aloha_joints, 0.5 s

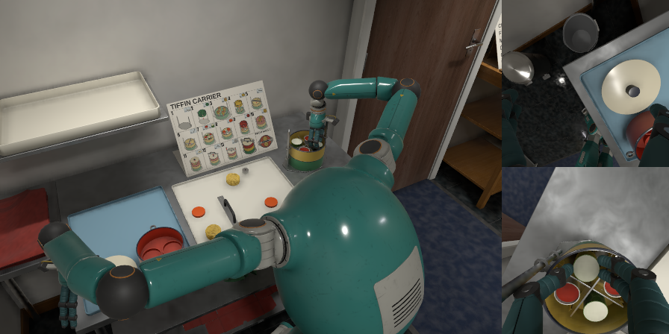R joints 95 100 -74 113 -78 86 104, 417 -394 906, -9 -3 -100, -36 93 0, 34, tips 0 -26 146, 12 25 147, -12 26 147. L joints 88 119 -82 96 -70 74 -48, 371 588 909, 1 -1 -100, 71 -70 1, 126, tips 0 96 131, 12 -95 133, -12 -95 133. Torso joints 412. Base. Camera -367 611 1844, 59 -49 -65, -65 -76 -1
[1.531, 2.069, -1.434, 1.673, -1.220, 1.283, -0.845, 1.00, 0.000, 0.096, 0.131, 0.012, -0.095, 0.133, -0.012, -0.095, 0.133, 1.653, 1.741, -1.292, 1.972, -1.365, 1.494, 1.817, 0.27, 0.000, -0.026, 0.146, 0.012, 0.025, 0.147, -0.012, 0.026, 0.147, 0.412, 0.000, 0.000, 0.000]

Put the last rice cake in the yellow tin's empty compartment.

[1.531, 2.069, -1.434, 1.673, -1.220, 1.284, -0.845, 1.00, 0.000, 0.095, 0.132, 0.012, -0.095, 0.133, -0.012, -0.095, 0.133, 1.651, 1.742, -1.293, 1.973, -1.366, 1.491, 1.816, 0.32, 0.000, -0.029, 0.146, 0.012, 0.030, 0.147, -0.012, 0.030, 0.147, 0.412, 0.000, 0.000, 0.000]
